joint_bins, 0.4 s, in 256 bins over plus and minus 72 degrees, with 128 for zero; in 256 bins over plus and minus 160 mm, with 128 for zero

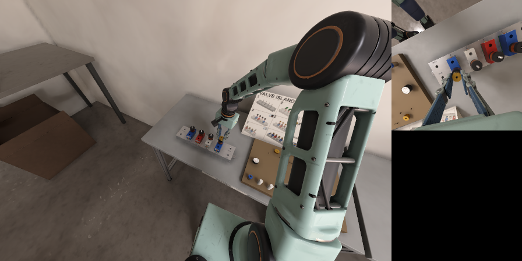R joints -12 34 18 106 -15 42 52, 462 210 99, 0 0 -100, 24 97 0, 24. Torso joints 436. Base. Head 24 50. Camera -10 166 694, 59 26 -77, 40 -92 0

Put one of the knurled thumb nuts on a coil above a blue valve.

112 126 107 128 146 127 194 27 128 128 128 128 128 128
